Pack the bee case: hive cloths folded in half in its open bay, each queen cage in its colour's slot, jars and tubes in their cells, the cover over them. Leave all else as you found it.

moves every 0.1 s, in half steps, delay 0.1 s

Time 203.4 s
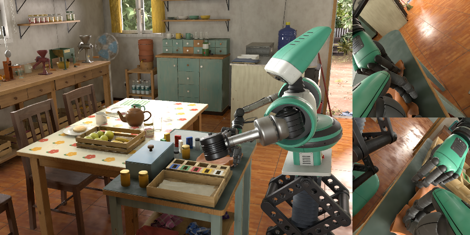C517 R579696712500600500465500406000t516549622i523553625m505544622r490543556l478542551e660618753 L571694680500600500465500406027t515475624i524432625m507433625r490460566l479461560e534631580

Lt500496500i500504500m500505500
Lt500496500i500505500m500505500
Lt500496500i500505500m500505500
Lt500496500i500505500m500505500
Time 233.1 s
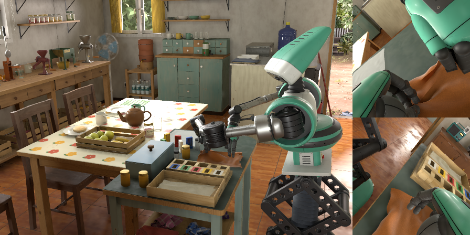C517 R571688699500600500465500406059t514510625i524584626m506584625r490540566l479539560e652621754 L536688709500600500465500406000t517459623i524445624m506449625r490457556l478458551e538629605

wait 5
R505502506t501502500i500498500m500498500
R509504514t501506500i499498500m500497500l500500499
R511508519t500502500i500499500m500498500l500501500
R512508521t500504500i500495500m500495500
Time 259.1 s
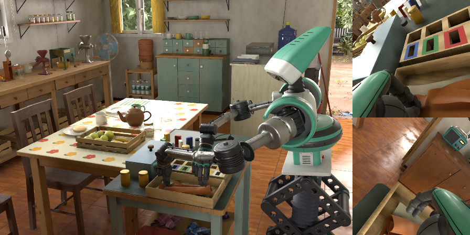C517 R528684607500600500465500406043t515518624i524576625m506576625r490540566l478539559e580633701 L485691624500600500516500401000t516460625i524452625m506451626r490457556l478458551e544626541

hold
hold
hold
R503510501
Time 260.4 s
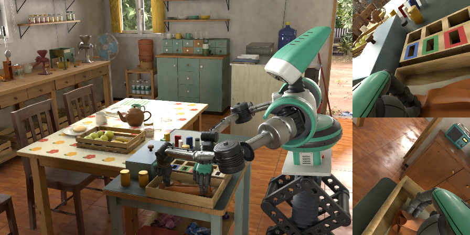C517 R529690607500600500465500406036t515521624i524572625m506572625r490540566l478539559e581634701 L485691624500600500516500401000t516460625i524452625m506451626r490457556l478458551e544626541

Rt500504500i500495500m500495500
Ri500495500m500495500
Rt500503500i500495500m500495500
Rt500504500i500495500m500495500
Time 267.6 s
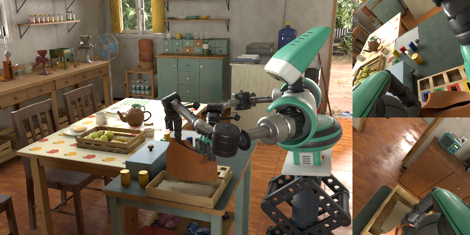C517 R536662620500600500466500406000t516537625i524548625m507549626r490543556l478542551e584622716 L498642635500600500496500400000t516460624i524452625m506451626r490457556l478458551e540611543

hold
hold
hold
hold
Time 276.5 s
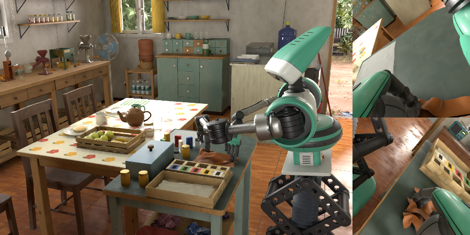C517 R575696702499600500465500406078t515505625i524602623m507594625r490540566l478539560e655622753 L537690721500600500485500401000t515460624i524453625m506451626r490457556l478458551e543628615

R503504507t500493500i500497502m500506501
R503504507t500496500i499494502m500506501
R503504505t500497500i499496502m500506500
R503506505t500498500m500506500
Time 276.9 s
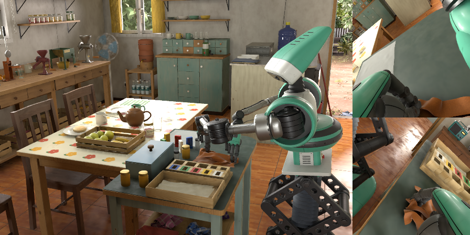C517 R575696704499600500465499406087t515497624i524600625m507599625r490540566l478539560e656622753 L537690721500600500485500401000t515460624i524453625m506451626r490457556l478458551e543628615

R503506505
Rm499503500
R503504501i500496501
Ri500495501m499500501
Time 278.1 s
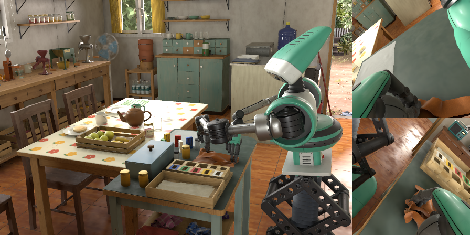C517 R576695705500600500465500406087t515495624i524596626m506599625r490540566l478539560e657621753 L537690721500600500485500401000t515460624i524453625m506451626r490457556l478458551e543628615

R501476497t500503500i500498500m500497500
R501480497t500505501i500499500m500498500
R501484497t501515501i500494500m500494500r500501498l501500498
R499488498t500503500i500497500r500500501l501500500
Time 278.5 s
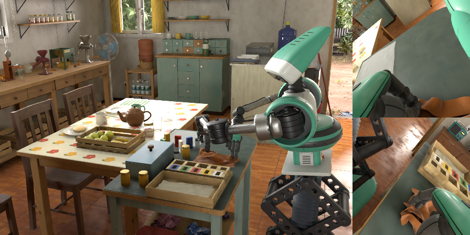C517 R576691704500600501465500406079t515501625i523593626m506596626r490540565l478539559e658620753 L537690721500600500485500401000t515460624i524453625m506451626r490457556l478458551e543628615

R499488498t500504499r500500501
R500490496t500499499i500498500m500495500
Rm500495500
Rt500503500
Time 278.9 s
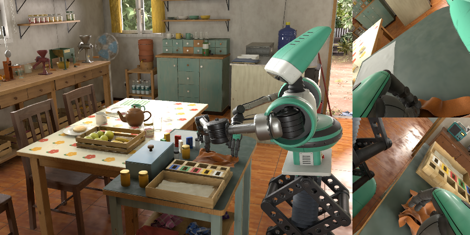C517 R576689704500600500465500406070t515504625i523589626m506589625r490540566l479539560e658619753 L537690721500600500485500401000t515460624i524453625m506451626r490457556l478458551e543628615

R500498500i500498500m500497500
Rt500504500i500498500m500495500
R499498498t500504500i500498500
Rt500504500i500498500
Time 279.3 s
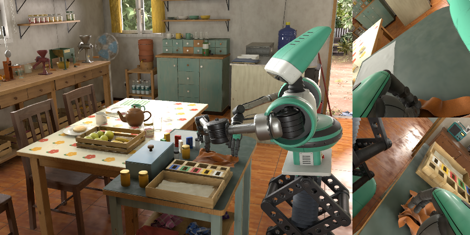C517 R576689704500600500465500406062t515508625i523587626m506584625r490540566l479539560e658619753 L537690721500600500485500401000t515460624i524453625m506451626r490457556l478458551e543628615

Ri500497500
hold
Ri500497500
Rt500505500i500499500m500497500r500500499l500500499
Rt500512499i500496500m500493499r500500497l500500497
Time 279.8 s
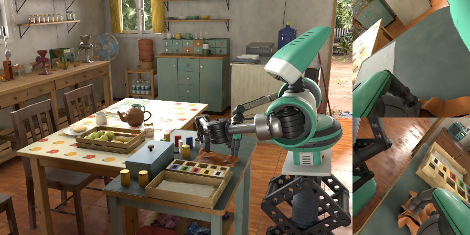C517 R576688703500600500465500406057t515511625i523584626m506582625r490540566l479539559e658619753 L537690721500600500485500401000t515460624i524453625m506451626r490457556l478458551e543628615

R502500499t500503500m501497500r499500500l500499500
R501500497m501498500r500500501l500500501
R501502497t500499500i500495499m500498500l500500502
Rt500502500m500497500
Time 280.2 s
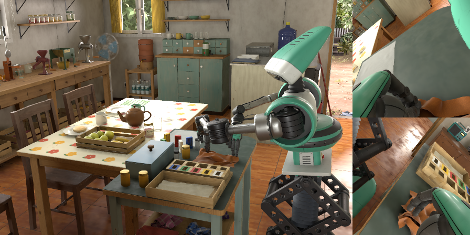C517 R576689703500600500465500406048t515516624i523580626m507578625r490540566l479539559e658619753 L537690721500600500485500401000t515460624i524453625m506451626r490457556l478458551e543628615

R499502498t500504500i500495500m500495500
R499504498t500504500i500496500m500496500
R501504497t500501500i501500500m500499500
Rt500511498i500495499m500495499r500500499l500500499
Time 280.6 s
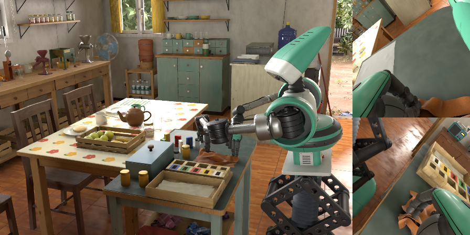C517 R576689703500600500465500406039t515520624i523574625m506573625r490540566l479539560e658620753 L537690721500600500485500401000t515460624i524453625m506451626r490457556l478458551e543628615

Rt500501500i500498500m500499500r499500500l501500500
Rt500507499i499496500m500496499r500500499l500500499
Rt500496501i500500501m500502501r500500501l500500501
hold
hold
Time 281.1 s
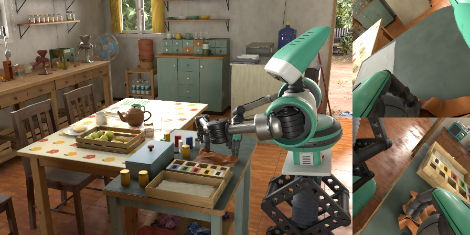C517 R576690703500600500465500406034t515523624i523572626m506572625r490540566l479539560e658620753 L537690721500600500485500401000t515460624i524453625m506451626r490457556l478458551e543628615

hold
R499500498m500499500
R496500487t500499500i500501500m500501500
R494500474t500498500i500502500m500502500
R494498470e483504502
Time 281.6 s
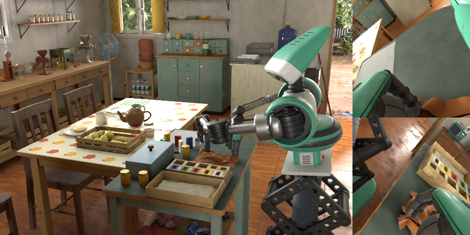C517 R576690701500600500465500406037t515521624i524573626m506573626r490540567l479539560e656621753 L537690721500600500485500401000t515460624i524453625m506451626r490457556l478458551e543628615

R494500474e483502502
R497502484t500499500
R498506492
R499516498
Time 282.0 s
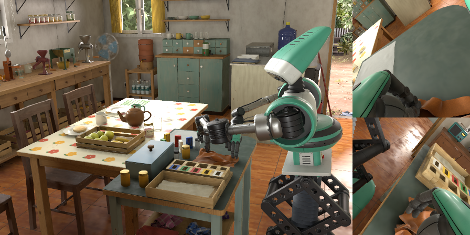C517 R575690697500600501465500406040t515520624i524574626m506575626r490540567l479539560e654621753 L537690721500600500485500401000t515460624i524453625m506451626r490457556l478458551e543628615

R500526500
R500532500
R500530500
R500518500
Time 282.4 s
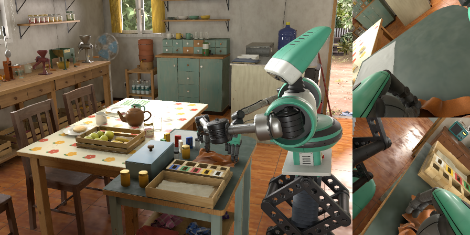C517 R574695696500600500465500406040t515519624i524574626m506575626r490540567l479539560e653623753 L537690721500600500485500401000t515460624i524453625m506451626r490457556l478458551e543628615

Ri500501500
R501508502
Ri500502500
Rt500498500i500504500m500504501
R503508505t500497500i500506500m500506501
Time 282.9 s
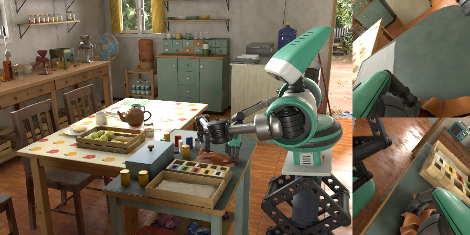C517 R574696696499600500465499406039t515519624i524574625m506573625r490540567l479539560e653623753 L537690721500600500485500401000t515460624i524453625m506451626r490457556l478458551e543628615

R503508507
R504508509t500493500i500508500m500510501
R503508510t500494500i500505500m500507501
R503508510t500489500i500509500m500512501
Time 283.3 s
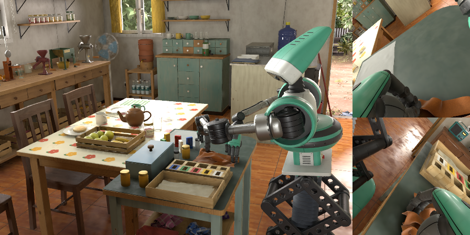C517 R575696697499600500465500406048t515517624i524581625m506578624r490540567l479539560e653623753 L537690721500600500485500401000t515460624i524453625m506451626r490457556l478458551e543628615

R504506509t500492500i500504500m500509501
R504506509t500487500i500509500m500514501
R503506507t500493500i500504500m500510502
R503506507t500494500i500508500m500515501
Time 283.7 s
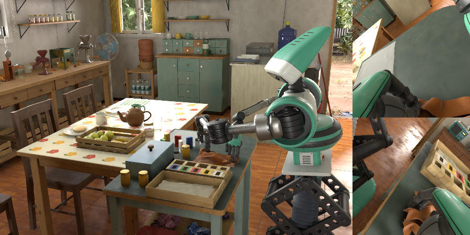C517 R575696699499600500465499406067t515505624i524589625m506585624r490540567l479539560e655622753 L537690721500600500485500401000t515460624i524453625m506451626r490457556l478458551e543628615

R503506507t500499500m500514501
R503508507t500498500i500507499m499517500
R503506505t500498500i500505499m499516500
R502506504t500496500i500506499m499518500
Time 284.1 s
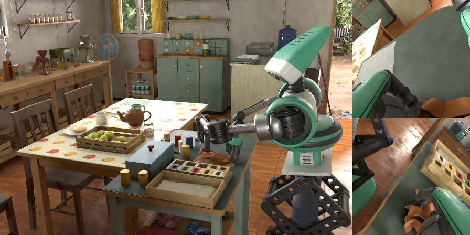C517 R576696701499600500465499406077t515503624i524597625m506592624r490540567l479539560e656622753 L537690721500600500485500401000t515460624i524453625m506451626r490457556l478458551e543628615

R502506504i500500501m500516501
R502506504t500494500i500500501m500519500
R502508504t500497500i500497501m500517500
R502508504t500494500i500502500m500520498
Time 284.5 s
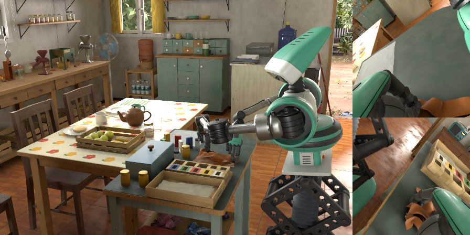C517 R576696702499600499465499406087t515497624i524599625m506598625r490540567l479539560e656621753 L537690721500600500485500401000t515460624i524453625m506451626r490457556l478458551e543628615

R503508505t500498500i500501500
R503508505t500495499i499503500m499521497
R504508503t500498500i499502500m499516498
R504506503t500494499i499504499m499518497
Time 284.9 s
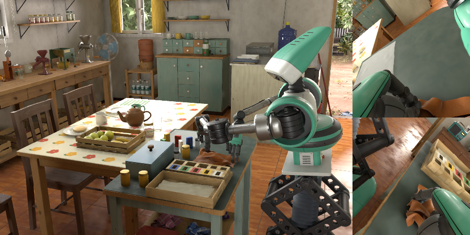C517 R577696703499600499465499406096t515492624i523604624m506609624r490540567l479539560e657621753 L537690721500600500485500401000t515460624i524453625m506451626r490457556l478458551e543628615

R504506503i500503499
Rm500510498
Ri501500500m501501500
Rt501498500i500498501m501497501
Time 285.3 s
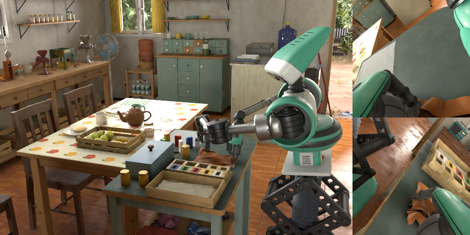C517 R577697704499600500465499406096t515488623i523607623m505621623r490540567l479539560e657621753 L537690721500600500485500401000t515460624i524453625m506451626r490457556l478458551e543628615

Ri500496501m501494501
Ri500495502m501492502
Rt500501500i500494501m501490502
Ri500493502m501489503
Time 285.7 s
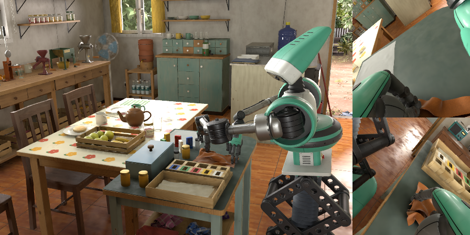C517 R577697703499600499465499406096t515487622i523604624m506616623r490540567l479539560e657621753 L537690721500600500485500401000t515460624i524453625m506451626r490457556l478458551e543628615

Rm501489503
Ri500493502m501488502
R503506505i500493502m501488502
Ri500493502m501488502
Ri500493502m501489502
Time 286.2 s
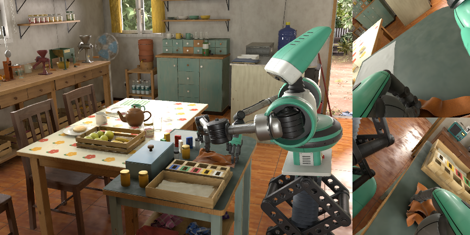C517 R577696703499600499465499406096t515488623i524601626m506610624r490540567l479539560e657621753 L537690721500600500485500401000t515460624i524453625m506451626r490457556l478458551e543628615

Rm501489502
Ri499493501m500489501
hold
Rm500490502
Ri499495501m500491502
hold
Ri499495501
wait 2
Ri499495501m501491502
hold
Ri499494501
hold
Ri499495501
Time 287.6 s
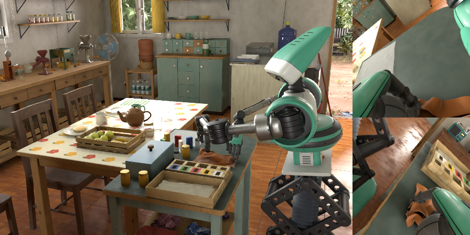C517 R577696703499600499465498406096t515488623i523596627m506606626r490540567l479539560e657621753 L537690721500600500485500401000t515460624i524453625m506451626r490457556l478458551e543628615

hold
Rm500492502
hold
hold
Ri499496501
hold
hold
Ri499497500
Ri499498500
hold
Ri500499500m501492501
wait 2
Ri499498501
Ri499497501
hold
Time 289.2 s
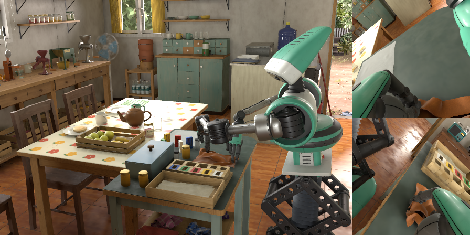C517 R577696703499600499465498406096t515488623i523597627m507607625r490540567l479539560e657621753 L537690721500600500485500401000t515460624i524453625m506451626r490457556l478458551e543628615

Ri499498500
Ri499499500
Rm500491501
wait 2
R503504505i500499500 L501502502t504465481i494515492m497518488
R503500505 L501504502t503474488i496509495m498512492r500501502l501501502
R503496505i500499500 L500504500t500494497i499496500m500498497r500502506l501502505
R502490504m500494501 L500504500t500499500i500496500m499496499r500504507l501502508
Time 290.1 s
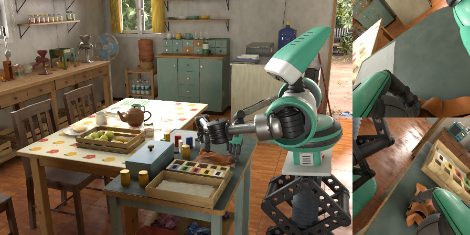C517 R577696703499600499465499406096t515488623i523597626m506603626r490540567l479539560e658621753 L537691721500600500485500401000t516460624i523451625m508451626r490458557l478459552e543629616

R501486502m500498500 L500504500t499506500i501489500m498491499r500502507
R500486500i501507499m500504500 L500504500t499504501i500495500m499494501
R500486500i501508498m500507499 L500504500t499509500i500491500m499491500l500500502
R500486500i501508498m500507499 L500504500t500503500i500498500m500497500r500499502
